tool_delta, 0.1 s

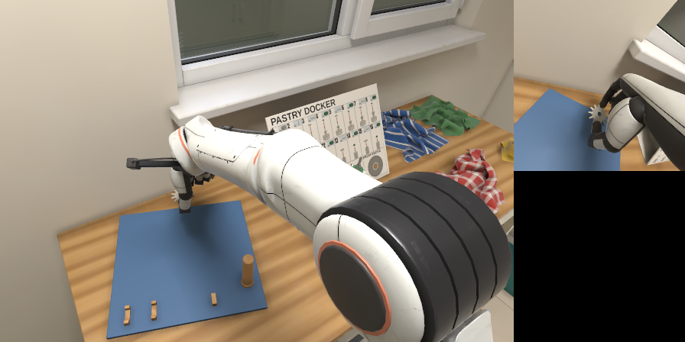R -157 600 595, -11 99 -1, -17 -1 99, 23, tips 23 35 155, 24 97 157, 10 63 91, -15 60 82, -31 58 74. Base. Camera 725, 3 65 76, 100 -4 0

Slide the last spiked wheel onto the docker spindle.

R457493470502500492485t501507498i501494498m500500499r500501498l500500499 B500500500
